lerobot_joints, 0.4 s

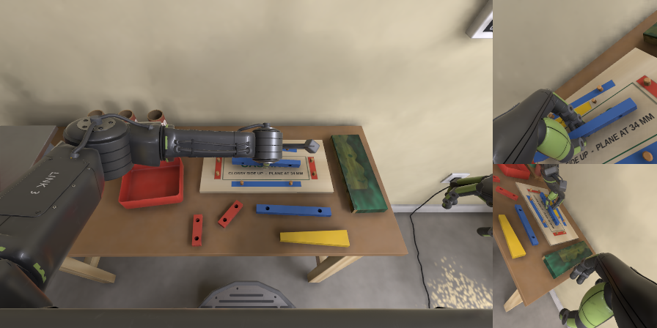R joints 86 122 -96 129 104 -48 -31, 265 -421 966, 1 -1 -100, 86 50 1, 50, tips 15 14 124, 24 79 125, 6 79 125, -10 40 66, -22 39 60. L joints 69 7 -99 85 32 -75 91, 501 -58 819, 0 0 -100, -100 1 0, 10, tips 15 -27 124, 24 -51 126, 7 -52 125, -10 -43 56, -22 -42 51. Torso joints 440. Base. Head 0 56. Camera 92 -3 1397, 56 0 -83, 0 -100 0
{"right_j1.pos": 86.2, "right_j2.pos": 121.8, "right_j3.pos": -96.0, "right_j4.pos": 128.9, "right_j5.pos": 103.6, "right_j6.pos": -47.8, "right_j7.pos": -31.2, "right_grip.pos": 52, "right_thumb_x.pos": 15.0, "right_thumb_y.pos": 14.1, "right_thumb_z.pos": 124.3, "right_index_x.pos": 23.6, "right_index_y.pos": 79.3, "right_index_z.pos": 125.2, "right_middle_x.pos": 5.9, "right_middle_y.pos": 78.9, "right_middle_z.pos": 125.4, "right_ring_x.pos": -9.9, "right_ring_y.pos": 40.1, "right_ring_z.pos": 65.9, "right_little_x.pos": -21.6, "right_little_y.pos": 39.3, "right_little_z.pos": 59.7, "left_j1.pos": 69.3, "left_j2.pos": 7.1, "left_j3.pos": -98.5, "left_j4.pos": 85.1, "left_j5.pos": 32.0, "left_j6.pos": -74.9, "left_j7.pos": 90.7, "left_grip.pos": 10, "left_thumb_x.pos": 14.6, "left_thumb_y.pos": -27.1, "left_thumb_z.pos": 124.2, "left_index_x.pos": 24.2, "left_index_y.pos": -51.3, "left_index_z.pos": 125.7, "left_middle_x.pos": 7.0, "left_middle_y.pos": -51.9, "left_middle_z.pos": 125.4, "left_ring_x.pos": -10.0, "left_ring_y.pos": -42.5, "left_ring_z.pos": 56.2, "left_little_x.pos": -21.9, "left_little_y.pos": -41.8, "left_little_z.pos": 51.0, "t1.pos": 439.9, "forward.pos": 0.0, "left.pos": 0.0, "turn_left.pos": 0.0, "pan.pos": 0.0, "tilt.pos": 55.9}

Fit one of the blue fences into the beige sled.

{"right_j1.pos": 86.2, "right_j2.pos": 121.8, "right_j3.pos": -96.0, "right_j4.pos": 128.9, "right_j5.pos": 103.6, "right_j6.pos": -47.8, "right_j7.pos": -31.2, "right_grip.pos": 52, "right_thumb_x.pos": 15.1, "right_thumb_y.pos": 14.4, "right_thumb_z.pos": 124.3, "right_index_x.pos": 23.7, "right_index_y.pos": 78.7, "right_index_z.pos": 125.3, "right_middle_x.pos": 6.0, "right_middle_y.pos": 79.0, "right_middle_z.pos": 125.4, "right_ring_x.pos": -9.7, "right_ring_y.pos": 40.2, "right_ring_z.pos": 66.3, "right_little_x.pos": -21.4, "right_little_y.pos": 39.3, "right_little_z.pos": 59.7, "left_j1.pos": 68.9, "left_j2.pos": 7.0, "left_j3.pos": -98.7, "left_j4.pos": 84.6, "left_j5.pos": 31.6, "left_j6.pos": -74.5, "left_j7.pos": 90.7, "left_grip.pos": 0, "left_thumb_x.pos": 15.7, "left_thumb_y.pos": -42.9, "left_thumb_z.pos": 120.1, "left_index_x.pos": 22.1, "left_index_y.pos": -44.2, "left_index_z.pos": 123.0, "left_middle_x.pos": 5.9, "left_middle_y.pos": -43.1, "left_middle_z.pos": 120.9, "left_ring_x.pos": -10.5, "left_ring_y.pos": -42.0, "left_ring_z.pos": 56.7, "left_little_x.pos": -21.6, "left_little_y.pos": -41.8, "left_little_z.pos": 50.9, "t1.pos": 439.9, "forward.pos": 0.1, "left.pos": 0.0, "turn_left.pos": 0.0, "pan.pos": 0.1, "tilt.pos": 55.9}
